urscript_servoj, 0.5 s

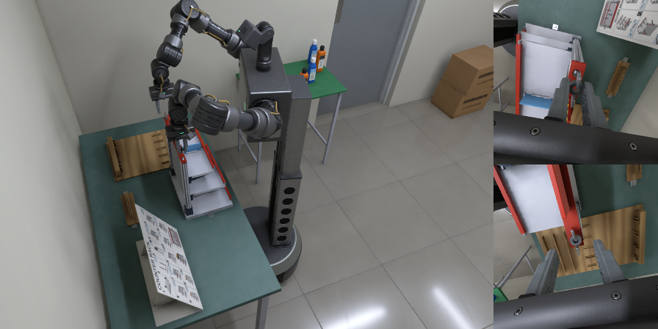R joints 130 -1 -117 96 -58 37 -98, 487 -15 1295, 1 0 -100, 97 26 1, 47. L joints 136 38 -118 129 -69 28 103, 413 257 1296, 1 1 -100, 96 26 1, 17. Torso joints 926. Base. Camera 320 1462 2428, -10 -69 -72, -99 12 3
servoj([2.2700, -0.0119, -2.0429, 1.6761, -1.0145, 0.6388, -1.7023]) # right
rq_move(146) # right
servoj([2.3753, 0.6583, -2.0599, 2.2584, -1.2121, 0.4909, 1.8020]) # left
rq_move(216) # left
set_torso([0.926])
set_base([0.000, 0.000, 0.0000])

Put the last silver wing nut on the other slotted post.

servoj([2.2695, -0.0103, -2.0434, 1.6764, -1.0139, 0.6383, -1.7033]) # right
servoj([2.3417, 0.6561, -2.0630, 2.2684, -1.2022, 0.4500, 1.8172]) # left
rq_move(255) # left
set_base([0.000, 0.000, -0.0004])
